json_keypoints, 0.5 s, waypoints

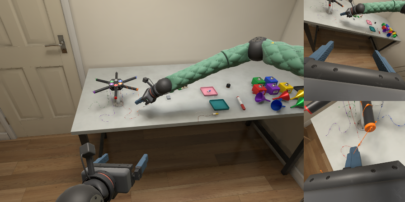R 993 -78 887, 67 34 -66, 45 -89 -1, 0. L 591 342 1126, 40 -81 -44, -82 -53 22, 110. Camera 305 541 1582, 54 -59 -60, -73 -68 1
{"right": {"points": [912.9, -119.5, 966.9, 988.2, -69.3, 887.4, 997.2, -87.2, 887.2]}, "left": {"points": [542.6, 438.7, 1178.2, 537.3, 307.8, 1140.2, 644.1, 376.2, 1111.7]}}

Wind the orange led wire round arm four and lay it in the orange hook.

{"right": {"points": [911.8, -118.9, 968.2, 987.1, -68.7, 888.8, 996.2, -86.6, 888.7]}, "left": {"points": [540.4, 438.0, 1180.1, 535.3, 307.1, 1141.9, 642.0, 375.7, 1113.6]}}
